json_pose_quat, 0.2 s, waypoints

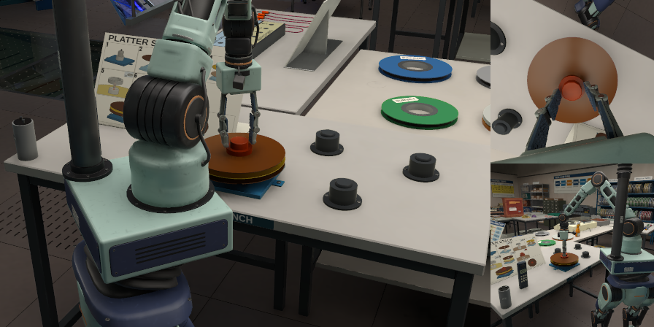R 337 375 110, 0 -1 -100, -99 16 0, 56. Base. Camera -286 -936 768, 39 80 -45, 90 -44 1
{"arm": {"position": [0.337, 0.375, 0.110], "rotation": [0.003, 0.647, -0.763, 0.005], "gripper": 0.056}, "base": [0.000, 0.000, 0.000]}

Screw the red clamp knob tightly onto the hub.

{"arm": {"rotation": [0.007, 0.905, -0.426, 0.003]}}
